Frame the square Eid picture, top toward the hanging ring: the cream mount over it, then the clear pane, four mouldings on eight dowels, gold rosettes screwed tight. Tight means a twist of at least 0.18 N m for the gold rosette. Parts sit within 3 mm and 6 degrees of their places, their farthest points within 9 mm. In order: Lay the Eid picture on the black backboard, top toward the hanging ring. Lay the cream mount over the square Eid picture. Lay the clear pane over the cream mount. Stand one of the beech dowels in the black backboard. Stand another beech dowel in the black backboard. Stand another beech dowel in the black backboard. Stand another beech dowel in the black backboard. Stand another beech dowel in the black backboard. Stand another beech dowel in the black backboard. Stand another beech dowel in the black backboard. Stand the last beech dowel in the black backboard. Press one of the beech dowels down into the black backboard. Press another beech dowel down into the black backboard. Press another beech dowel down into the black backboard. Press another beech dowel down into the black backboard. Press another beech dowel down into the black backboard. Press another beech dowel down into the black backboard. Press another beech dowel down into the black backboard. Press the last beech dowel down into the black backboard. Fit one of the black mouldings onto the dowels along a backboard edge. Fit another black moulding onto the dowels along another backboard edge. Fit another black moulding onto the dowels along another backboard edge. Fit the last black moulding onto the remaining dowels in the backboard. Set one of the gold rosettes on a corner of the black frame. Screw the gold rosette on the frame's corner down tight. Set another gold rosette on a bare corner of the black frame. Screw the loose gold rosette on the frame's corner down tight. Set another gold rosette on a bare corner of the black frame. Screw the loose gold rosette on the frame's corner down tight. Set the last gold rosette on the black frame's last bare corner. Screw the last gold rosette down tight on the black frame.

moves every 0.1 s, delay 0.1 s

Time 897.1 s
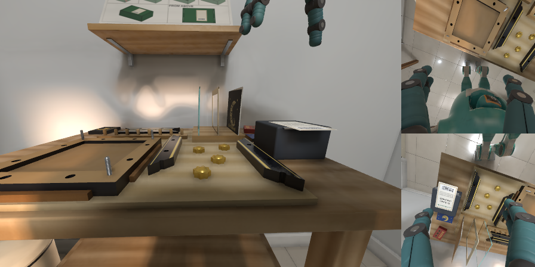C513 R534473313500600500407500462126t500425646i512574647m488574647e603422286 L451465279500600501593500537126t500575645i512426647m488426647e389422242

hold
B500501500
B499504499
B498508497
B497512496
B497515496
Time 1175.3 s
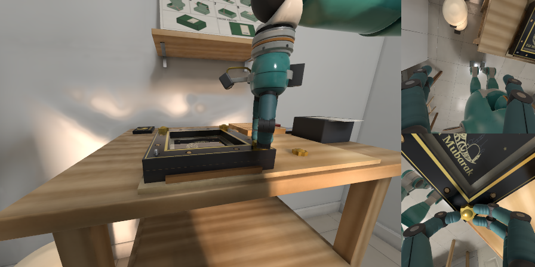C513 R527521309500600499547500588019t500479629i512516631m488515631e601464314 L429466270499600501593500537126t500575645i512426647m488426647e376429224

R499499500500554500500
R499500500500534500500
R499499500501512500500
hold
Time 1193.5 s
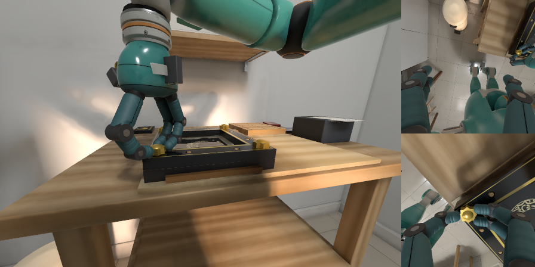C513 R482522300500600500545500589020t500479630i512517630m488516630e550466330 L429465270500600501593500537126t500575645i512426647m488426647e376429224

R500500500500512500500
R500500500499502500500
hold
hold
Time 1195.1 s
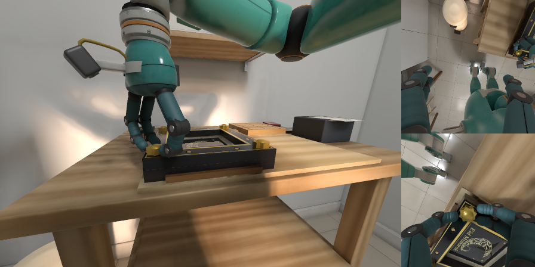C513 R481521300500600500419500559030t500475630i512522631m488522630e549467330 L429465270499600501593500537126t500575645i512426647m488426647e376429224

R500500500500442500500
R500500499500442500500e500500500
R499500499500442500500
R499500500500442500500
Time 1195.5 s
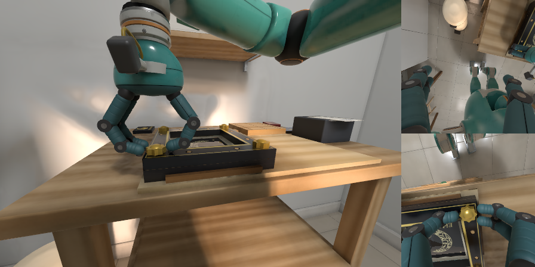C513 R481521300500600500403500476029t500476630i512523631m488522630e549469330 L429465270499600501593500537126t500575645i512426647m488426647e376429224

R500500500500442500500
R500500499500442500500
R500500499500442500500e500500500
R500500499500442500500
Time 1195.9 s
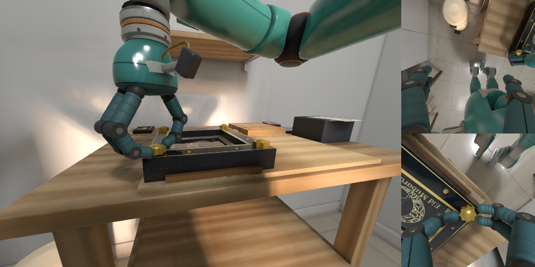C513 R481521299499600500456500410029t500476630i512523631m488522630e549470330 L429465270499600501593500537126t500575645i512426647m488426647e376429224

R501500500500442500500
R501501500500442500500
R501500500500442500500e500500500
R500500500500442500500
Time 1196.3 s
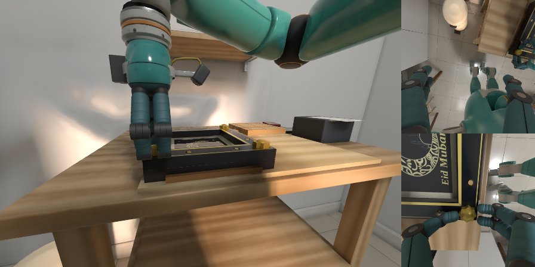C513 R481521299500600499540500408029t500476630i512523631m488522630e549471330 L429465270499600501593500537126t500575645i512426647m488426647e376429224

R500500500500442500500
R501500500500442500500
R501500500500442500500e501499500
R500500500500446500500
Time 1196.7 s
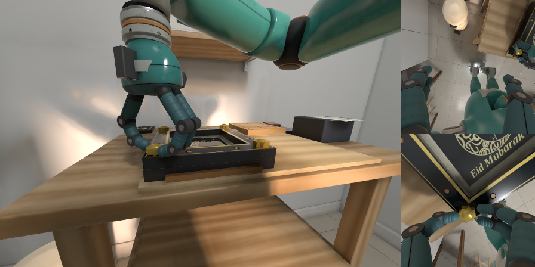C513 R482521299500600499596500472029t500476630i512523631m488522630e549472330 L429465270500600501593500537126t500575645i512426647m488426647e376429224

R500500500500466500500
R500500500500488500500
hold
R500500500500500500500
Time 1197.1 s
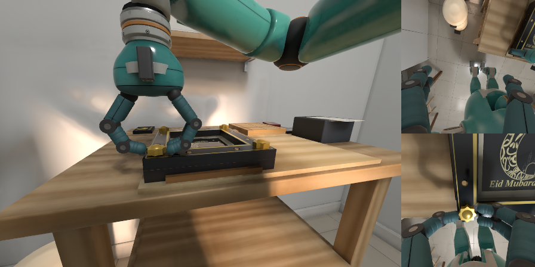C513 R482522299500600499597500524029t500476630i512523631m488522630e549472330 L429466270499600501593500537126t500575645i512426647m488426647e376429224

R500500500
Rt500505500i500496500m500496500
R500500500500503500500i500495500m500495500
R500500500500505500500t500500499i500495500
R500500500500505500500t500499499i500495500m500495500
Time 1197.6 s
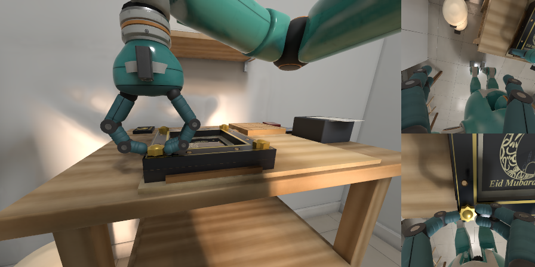C513 R481521299500600499598500521023t500478630i512519631m488519630e549472330 L429466270500600501593500537126t500575645i512426647m488426647e376429224

R501500501500506500500i500495500m500495500
R500500501500506500500i500499500m500495500
R500500500500509500500i500501500m500498500
R500500500500527500500t500505499i500498499m500498499
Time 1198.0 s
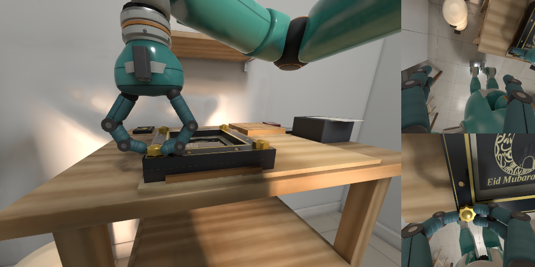C513 R482521299500600499599500512022t500477630i512516631m488515631e549472330 L429466270499600501593500537126t500575645i512426647m488426647e376429224

R499500500500547500500t500508497i500494497m500496497
R499500500500555500500t500506498i500495498
R499500500500557500500t500505498i500495498
R499500500500557500500t500506497i500494497m500494497e500495500
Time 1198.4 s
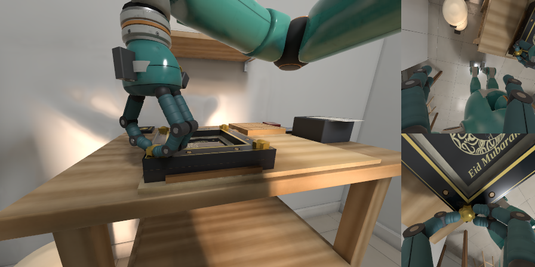C513 R481521299500600499585499447020t500479629i512516631m488515631e549472330 L429466270499600501593500537126t500575645i512426647m488426647e376429224

R499500500500557500500t500507497
R500500500500557500500t500508496i500493496m500493496
R500500500500558500500i500492496
R500500500500557499500
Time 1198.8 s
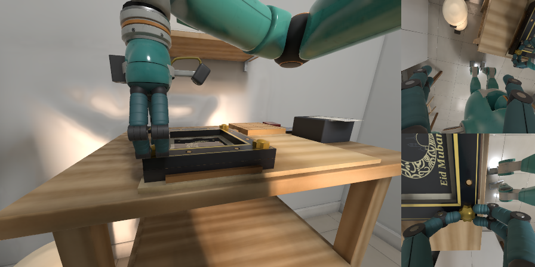C513 R481521299499600499515499401019t500479629i512516630m488515631e549470330 L429465270500600501593500537126t500575645i512426647m488426647e376429224

R500500501500557499500m500492496
R500500501500557500500
R500500501501557500500e500495500
R501500501500557500500
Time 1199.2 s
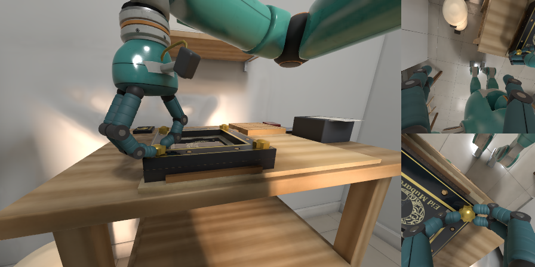C513 R481521299500600500435499424019t500479629i512516630m488515631e549470330 L429465270499600501593500537126t500575645i512426647m488426647e376429224

R501500501500557500500
R501500501500558499500
R501500500500558499500
R501500500500557500500e501495500
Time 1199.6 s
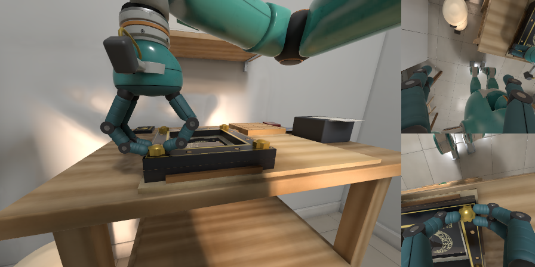C513 R481521300500600500400500500019t500479629i512516630m488515631e549469330 L429465270499600501593500537126t500575645i512426647m488426647e376429224

R501500500500557500500
R502500500500557500500
R501500500500557500500
R501500500500557499500
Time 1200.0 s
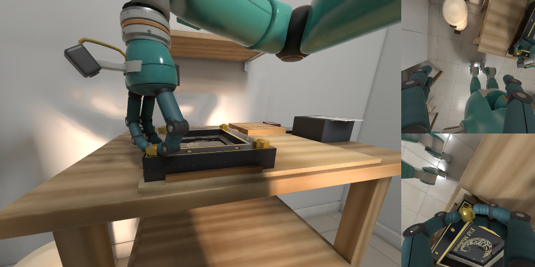C513 R481521300500600500434500575019t500479629i512516631m488515631e549467330 L429465270500600501593500537126t500575645i512426647m488426647e376429224

R501500499500557499500
R501500499500557500500
R501499499500557500500e503493500
R501499499500557500500
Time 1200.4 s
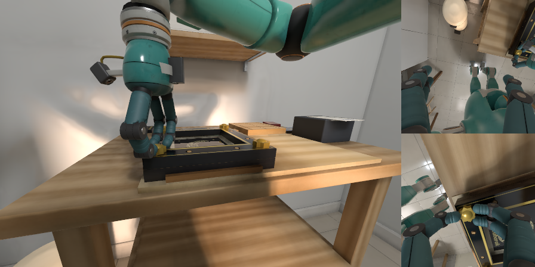C513 R482521300500600499514500599019t500479629i512516630m488515631e549467330 L429465270500600501593500537126t500575645i512426647m488426647e376429224

R501500499500554500500
R500500499500534500500
hold
hold
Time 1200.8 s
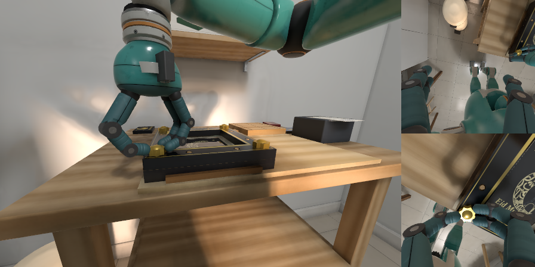C513 R482522300500600499569500572019t500479629i512516631m488515631e550465330 L429466270499600501593500537126t500575645i512426647m488426647e376429224

R500499499500500500500
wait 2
R500500500500497500500t500506498i500494497m500494496
R500500500500491500500t500502499i500498499m500498499
R500499500500473500500t500499500i500501500m500501500
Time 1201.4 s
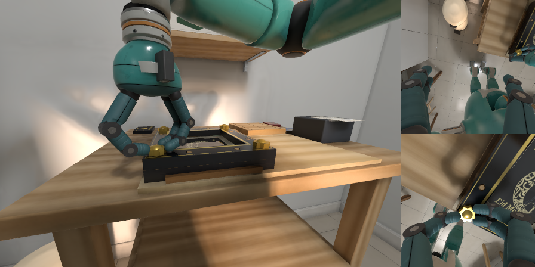C513 R482522300501600499568500573019t500479629i512516631m488515631e550465330 L429465270499600501593500537126t500575645i512426647m488426647e376429224

R500500500500453500500t500498500i500502500m500502500
R500500500500444500500t500497500i500503500m500504500
R500500501500442500500t500496500i500504500m500505500e500501500
R499500501499442500500t500496500
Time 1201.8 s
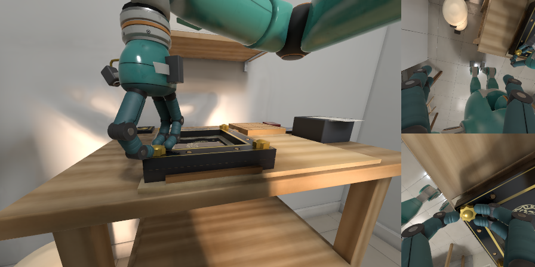C513 R482521300501600500515500599023t500477629i512518631m488517631e549467330 L429465270499600501593500537126t500575645i512426647m488426647e376429224

R499500501499442500500t500499500i500503500m500503500
R499500500500442501500t500501500m500503500
R499500500500442501500m500502500e500500500
R500500500500442500500
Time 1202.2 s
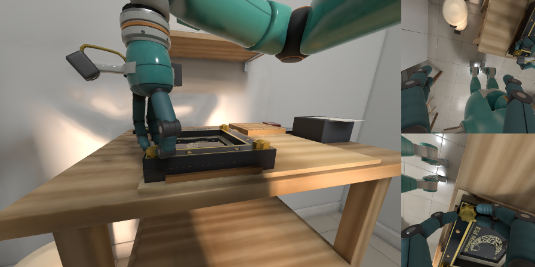C513 R481521300500600500434500575030t500475629i512522631m488522631e549468330 L429466270499600501593500537126t500575645i512426647m488426647e376429224

R500500500500442500500
R500500499500442500500t500501500
R500500499500442500500
R500500500500442500500e500500500
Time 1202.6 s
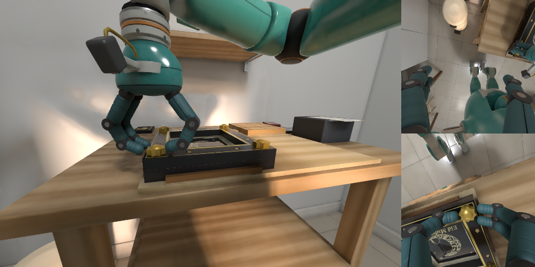C513 R481521300500600500400500497030t500476629i512522631m488523631e549469330 L429465270499600501593500537126t500575645i512426647m488426647e376429224

R500500500500442500500
R500500499500442500500
R500500499500442500500
R500500499500442500500e500500500
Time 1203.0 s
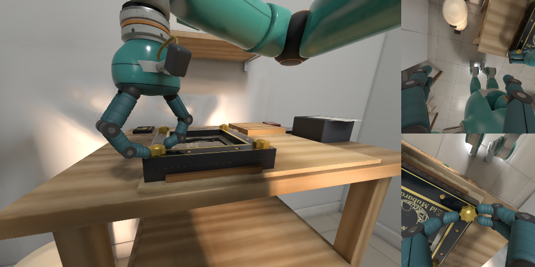C513 R481521299500600500438500422029t500476629i512522631m488523631e549470330 L429465270499600501593500537126t500575645i512426647m488426647e376429224

R500500499500442500500
R500500500500442500500
R500500500500442500500
R500500500500442500500
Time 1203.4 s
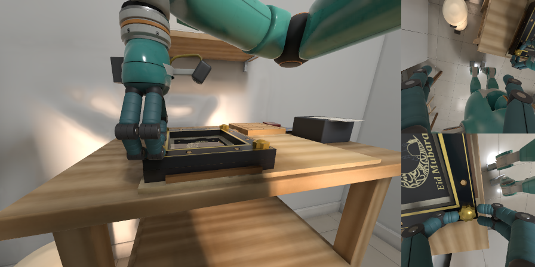C513 R481521299500600500520500402029t500476629i512522631m488523631e549471330 L429465270499600501593500537126t500575645i512426647m488426647e376429224

R501500500500442500500e501500500
R501500500500442500500
R501500500500442500500
R500500500499442500500
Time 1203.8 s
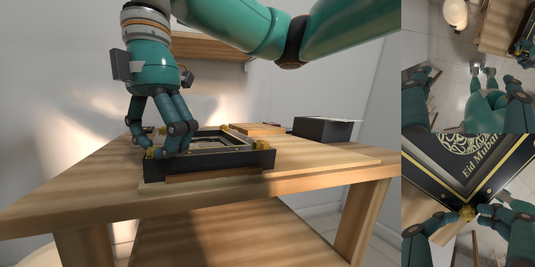C513 R481521299500600500588500452029t500476629i512522631m488523631e549471330 L429466270499600501593500537126t500575645i512426647m488426647e376429224

R500500501500446500500
R500500501500467500500e502498501
R500500500500488500500
hold
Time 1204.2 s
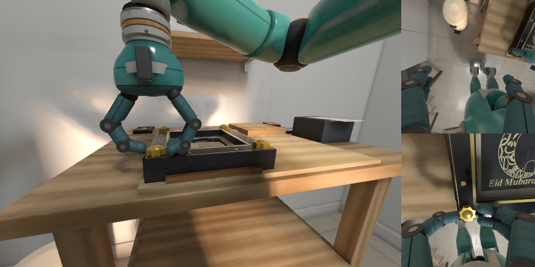C513 R482521299500600499598500522029t500476629i512522631m488523631e549472330 L429466270499600501593500537126t500575645i512426647m488426647e376429224

hold
R500500500500503500500t500504500i500495499m500495499
R500500500500505500500t500505500
R500500500500506500500i500495500m500495500
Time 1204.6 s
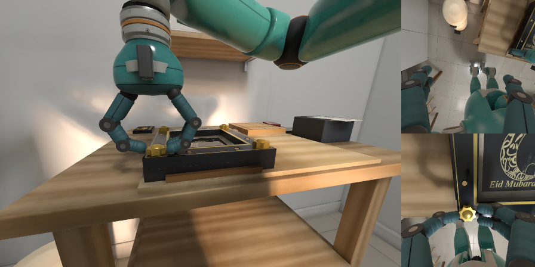C513 R482521299500600499597500523028t500477629i512521631m488522631e549471330 L429465270500600501593500537126t500575645i512426647m488426647e376429224

R500500500500506500500t500498500i500495500m500495500
R501500500500506500500i500500501m500495500
R501500500500509500500i500501500m500495500
R500501500500527500500m500495500
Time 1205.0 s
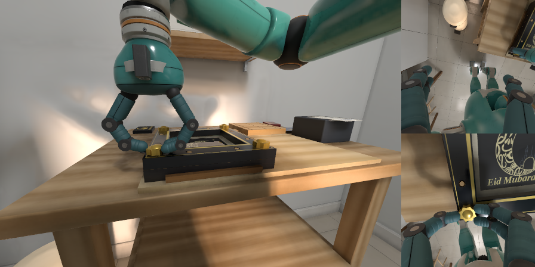C513 R482521299500600499599500514022t500478630i512517631m488516631e549471330 L429465270499600501593500537126t500575645i512426647m488426647e376429224

R499501500500546500500t500502500i500499499m500499500
R499500500500555500500t500506498i500496498m500497498
R499500500500557500500t500510496i500493497m500494496
R499500500500558500500t500512494i500491496m500490494
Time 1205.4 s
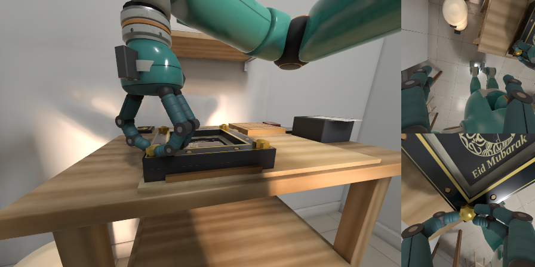C513 R481521299500600499590500457021t500478629i512517630m488515631e549471330 L429465270499600501593500537126t500575645i512426647m488426647e376429224

R500500500500558500500t500512494i500491496m500489494e501495500
R500500500500557500500t500513494i500490496
R500500500500557499500i500489495m500487493
R500500501500557499500t500512494i500490496m500489494
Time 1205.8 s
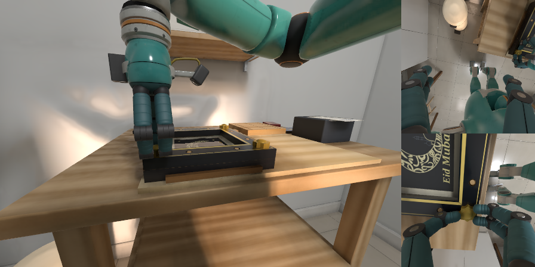C513 R481521299499600500525500403019t500479629i512516630m488515631e549470330 L429465270499600501593500537126t500575645i512426647m488426647e376429224

R500500501500557500500t500513493m500488493
R500500500500557500500i500489495m500487493
R501500500500557500500
R501500500500558500500e501495500
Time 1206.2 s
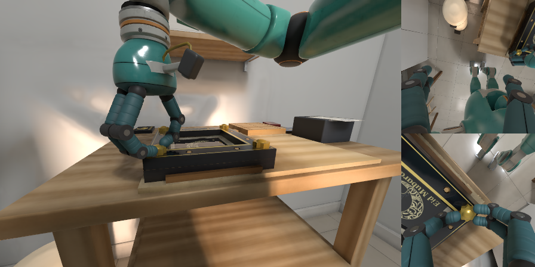C513 R481521299500600500444500417019t500479630i512516630m488515631e549470330 L429465270499600501593500537126t500575645i512426647m488426647e376429224

R501500500500558500500
R501500500500557500500
R501500500500557500500
R501500500500557500500
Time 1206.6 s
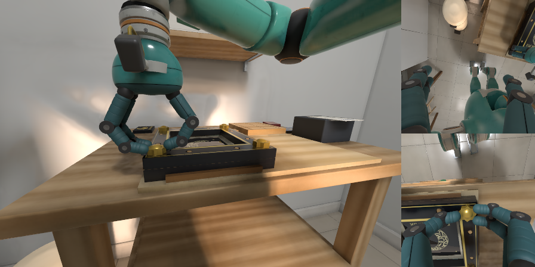C513 R481521300500600500401500489019t500479630i512516630m488515631e549468330 L429465270500600501593500537126t500575645i512426647m488426647e376429224

R501500500500557500500
R501500500500557500500e499495499
R501500499500557499500
R501500499500557500500
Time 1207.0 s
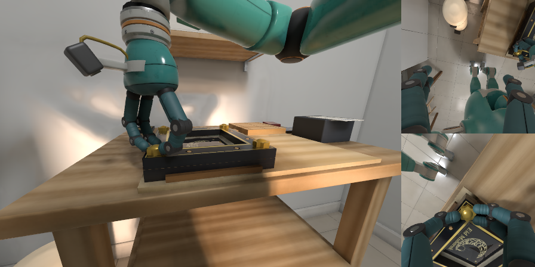C513 R481521300500600500427500568019t500479630i512516630m488515631e549468330 L429465270499600501593500537126t500575645i512426647m488426647e376429224

R501500499500558500500
R501500499500558500500
R500500499500557500500
R500500499500557500500e499494499
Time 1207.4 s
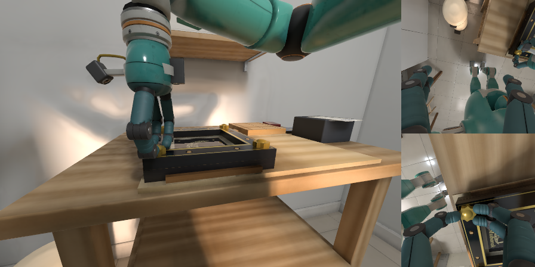C513 R482521300500600499504501600019t500479630i512516630m488515632e550467330 L429465270499600501593500537126t500575645i512426647m488426647e376429224

R500500499500553500500
R500500500500533500500
R500500500500512500500t500512494i500491496m500488493
Rt500510496i500492497m500490494
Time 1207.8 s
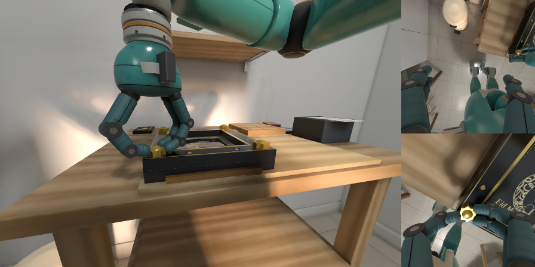C513 R482522300500600499568500573019t500479630i512516630m488514632e550466330 L429466270499600501593500537126t500575645i512426647m488426647e376429224

hold
Rt500507497i500494498m500492496
R500500500500498500500t500503499i500498499m500497499
R500500500500492500500t500499500i500501500m500501500
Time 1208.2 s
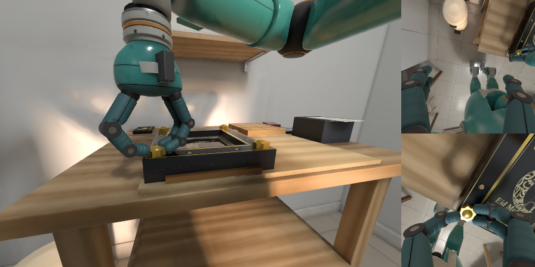C513 R482522300500600499569500572019t500479630i512516631m488514632e550465330 L429466270499600501593500537126t500575645i512426647m488426647e376429224

R500500500500473500500t500498500i500502500m500502500
R499500500500453500500t500496500i500504500m500504500
R499501500500444500500t500495500i500504500m500505500
R500500501500442500500t500498499i500504499m500508499e499501500
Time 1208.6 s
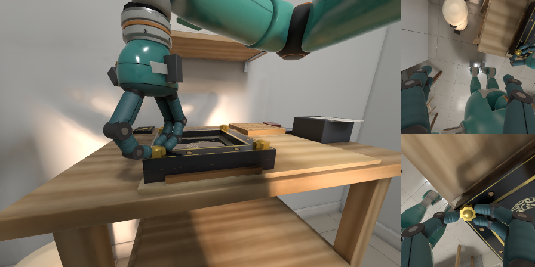C513 R482521299500600499526501596025t500476630i512519631m488517632e550466330 L429466270499600501593500537126t500575645i512426647m488426647e376429224

R500500501500442500500i500503500
R500500501500443500500t500502500m500503499
R499500500500443500500i500501500
R499500500500442500500e499500500
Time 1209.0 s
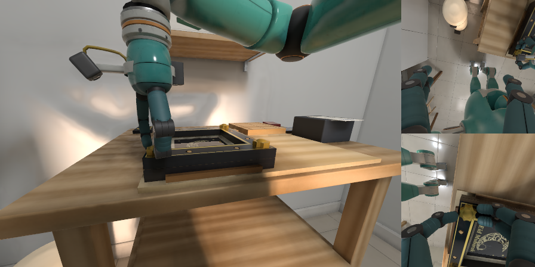C513 R482521300500600500444500583030t500475629i512522631m488523631e549467330 L429465270500600501593500537126t500575645i512426647m488426647e376429224

R499500500500442500500
R500500500500442500500
R500500500500442500500
R500500499500442500500
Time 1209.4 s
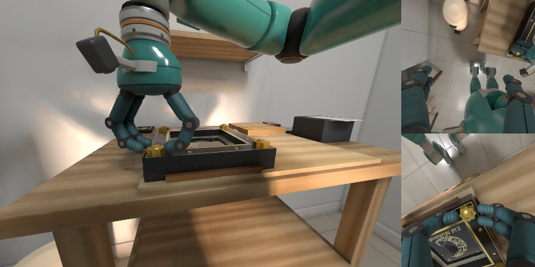C513 R481521300500600500401500510029t500476630i512522631m488523631e549468330 L429465270499600501593500537126t500575645i512426647m488426647e376429224

R500500499500443500500e500500500
R500500499500443500500
R500500500500442500500
R500500500499442500500
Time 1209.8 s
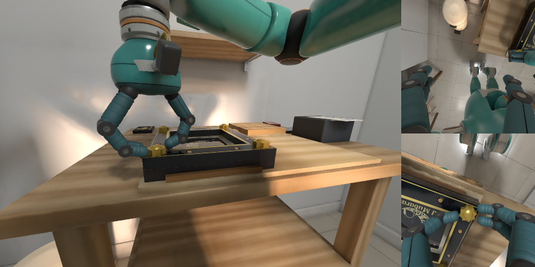C513 R481521299500600500428500431029t500476630i512523631m488523631e549469330 L429465270499600501593500537126t500575645i512426647m488426647e376429224

R500500499500442500500e500500500
R500500499500442500500
R500500500500442500500
R500500500500443500500
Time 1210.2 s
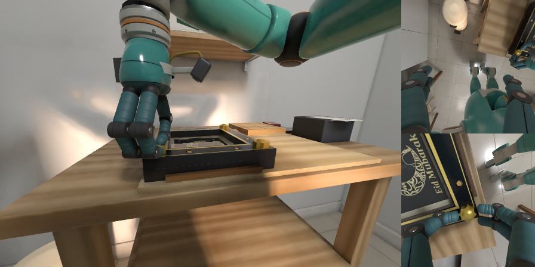C513 R481521299500600500507500400029t500476630i512523631m488523631e549470330 L429465270499600501593500537126t500575645i512426647m488426647e376429224

R501500500500443500500e501500500
R501500500500442500500
R500500500500442500500
R500501500500446500500
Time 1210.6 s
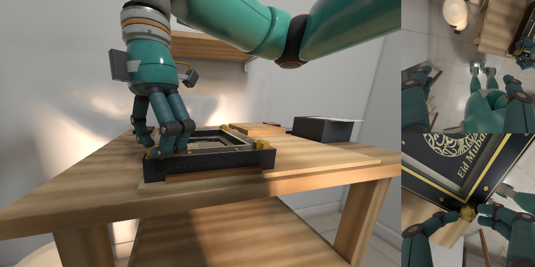C513 R481521299500600499580500440029t500476630i512523631m488523631e549471330 L429466270499600501593500537126t500575645i512426647m488426647e376429224

R500500500500466500500
hold
hold
hold
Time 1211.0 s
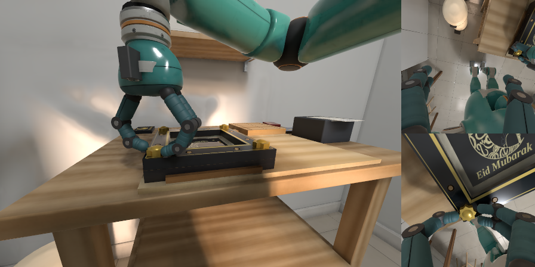C513 R481521299500600499597500477029t500476630i512523631m488523631e549472330 L429466270499600501593500537126t500575645i512426647m488426647e376429224

R500500500500503500500t500505500i500495500m500495500
R500500500500505500500
R500500500500505500500t500502500i500495500m500495500
R500500500500506500500t500498499i500495500m500495500
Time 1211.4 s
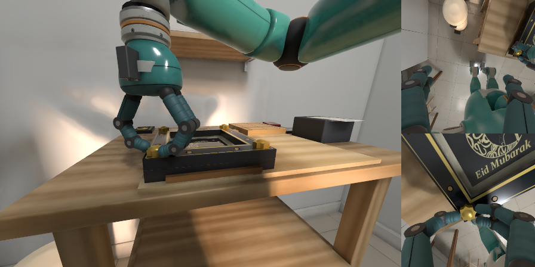C513 R481521299500600499596500473023t500479630i512519631m488519631e549472330 L429466270500600501593500537126t500575645i512426647m488426647e376429224

R501500500500506500500i500495500m500495500
R501500500500509500500i500499500m500495500
R500500500500526500500i500501500m500495500
R499500500500544500500t500505499i500497499m500498499e500496500
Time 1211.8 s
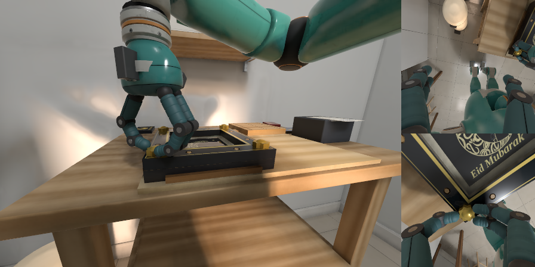C513 R482521299500600499591500459021t500477629i512516631m488515631e549472330 L429465270499600501593500537126t500575645i512426647m488426647e376429224

R499500500500552500500t500512496i500491496m500493496
R499500501500553500500t500517491i500486492m500488492
R499500501500553500500t500518490i500485492m500486491
R500500500500554500500t500514492i500487493m500488492
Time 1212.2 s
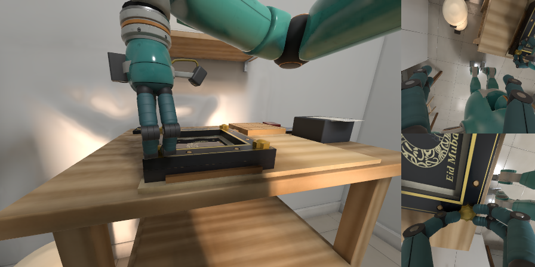C513 R481521299500600499537499407019t500479629i512516631m488515631e549471330 L429465270499600501593500537126t500575645i512426647m488426647e376429224

R500500500500554500500t500515492i500486493m500487492e500496500
R500500501500554500500
R500500501500554500500t500514492i500487493m500488492
R500500501500554500500t500516491i500485492m500486492
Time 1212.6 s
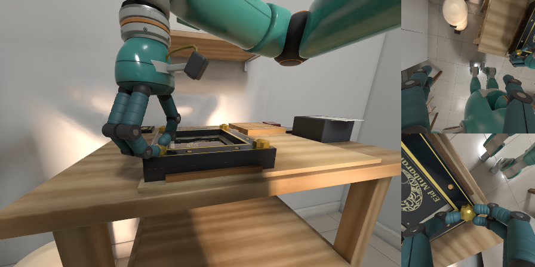C513 R481521299500600500458500409019t500479629i512516631m488515631e549470330 L429465270500600501593500537126t500575645i512426647m488426647e376429224

R500500501500553500500t500518489i500484491m500485490
R500500501500553500500m500484490
R501500501500554500500i500483490e502495500
R501500500500554500500
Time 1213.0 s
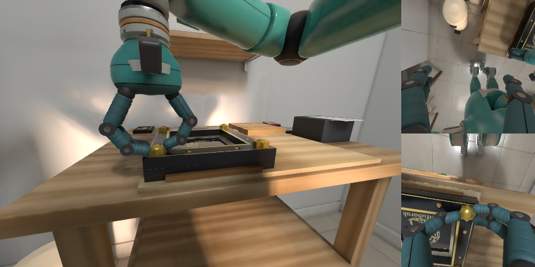C513 R481521300500600500406500467019t500479629i512516631m488515631e549469330 L429465270499600501593500537126t500575645i512426647m488426647e376429224

R501500500500554500500
R501500500500554500500
R501500500500554500500
R501500500500550500500t500517489i500484491m500485490
